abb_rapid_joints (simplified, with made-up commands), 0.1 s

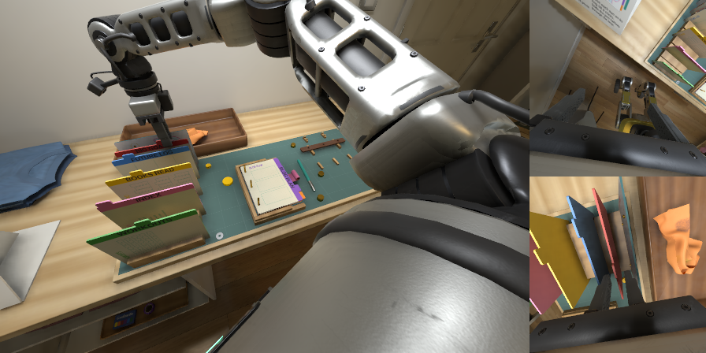R joints 111 15 -120 62 -60 79 -30, 559 -115 154, 0 1 -100, 93 -36 0, 24. L joints 157 56 -115 112 135 -107 54, 298 248 364, 0 0 -100, 0 -100 0, 110. Torso joints 356. Base. Head -41 48. Camera 99 -52 428, 51 -45 -74, -66 -75 0
T_ROB_R: MoveAbsJ [110.9,14.9,-120.0,62.1,-60.2,79.2,-29.7], v10, fine, tool0;
T_ROB_R: g_MoveTo 24.1;
T_ROB_L: MoveAbsJ [156.9,56.2,-115.2,111.6,134.6,-107.4,54.2], v10, fine, tool0;
T_ROB_L: g_MoveTo 110.0;
Set_torso [356.2];
Set_base [0.0,0.0,0.0];
Set_head [-41.4,47.5];

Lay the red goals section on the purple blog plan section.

T_ROB_R: MoveAbsJ [109.5,15.2,-120.4,63.0,-61.1,77.4,-29.1], v150, fine, tool0;
